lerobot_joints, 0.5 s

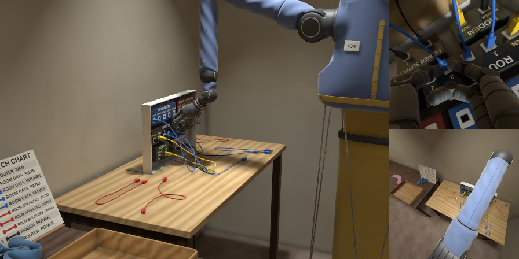R joints -6 113 -76 121 3 -54 113, 211 -913 1004, 18 -70 -69, 88 -20 43, 0, tips 0 -31 174, 15 -4 168, -15 -25 119. Torso joints 916. Base. Camera 2126 532 1573, -80 -55 -23, -57 82 0
{"j1.pos": -5.8, "j2.pos": 112.6, "j3.pos": -76.1, "j4.pos": 121.0, "j5.pos": 3.0, "j6.pos": -54.1, "j7.pos": 112.8, "grip.pos": 0, "thumb_x.pos": 0.0, "thumb_y.pos": -31.3, "thumb_z.pos": 173.6, "index_x.pos": 15.2, "index_y.pos": -3.7, "index_z.pos": 168.2, "middle_x.pos": -15.2, "middle_y.pos": -25.4, "middle_z.pos": 118.8, "t1.pos": 916.1, "forward.pos": 0.0, "left.pos": 0.0, "turn_left.pos": 0.0}

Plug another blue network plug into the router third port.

{"j1.pos": -5.9, "j2.pos": 112.6, "j3.pos": -76.2, "j4.pos": 120.9, "j5.pos": 3.6, "j6.pos": -54.1, "j7.pos": 112.4, "grip.pos": 4, "thumb_x.pos": 0.0, "thumb_y.pos": -30.8, "thumb_z.pos": 173.8, "index_x.pos": 15.2, "index_y.pos": 23.9, "index_z.pos": 179.9, "middle_x.pos": -15.2, "middle_y.pos": -25.4, "middle_z.pos": 118.6, "t1.pos": 916.1, "forward.pos": 0.0, "left.pos": 0.1, "turn_left.pos": 0.0}
